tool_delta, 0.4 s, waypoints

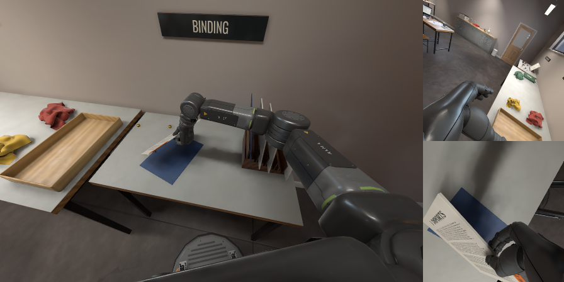R -164 473 453, -79 53 32, 43 84 -34, 0, tips 16 39 124, 24 53 125, 7 52 125, -10 40 62, -20 38 54. L -501 67 81, -42 48 77, 86 -6 50, 96, tips 15 12 123, 21 -106 124, 4 -106 125, -13 -107 122, -28 -104 102. Base. Head -10 48. Camera 1459, 0 75 67, 100 0 0

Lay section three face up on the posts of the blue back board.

R520536538513480482500t504537479i495481490m497482489r500500500l501500500 L500500500 B500500500
